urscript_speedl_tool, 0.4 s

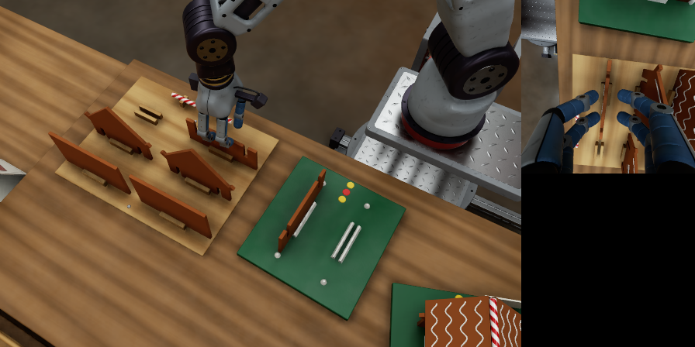R -81 767 537, 1 100 0, -37 0 -93, 26, tips 18 -21 147, 18 21 147, -18 21 147, -18 -20 147. Base. Camera 878, -1 87 49, 100 1 0

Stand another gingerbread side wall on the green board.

speedl(in_tool([-0.038, -0.016, 0.044, 0.00, -0.01, 0.27]), a=5)
rq_move(202)
set_thumb([0.000, 0.000, 0.000])
set_index([0.000, 0.000, 0.000])
set_middle([0.000, 0.000, 0.000])
set_ring([0.000, 0.000, 0.000])
set_base([0.000, 0.000, 0.000])
